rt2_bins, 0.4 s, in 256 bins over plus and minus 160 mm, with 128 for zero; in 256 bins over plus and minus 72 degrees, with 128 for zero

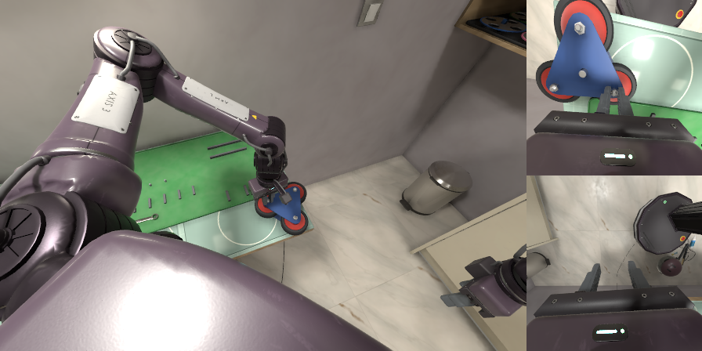R 371 -290 974, 0 1 -100, -82 57 0, 50. L 422 197 857, 0 0 -100, -82 57 0, 12. Base. Head 30 54. Camera 119 37 1472, 51 29 -81, 50 -87 0

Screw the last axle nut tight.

0 128 128 128 128 128 128 139 128 128 128 128 128 129 200 128 128 128 128 128
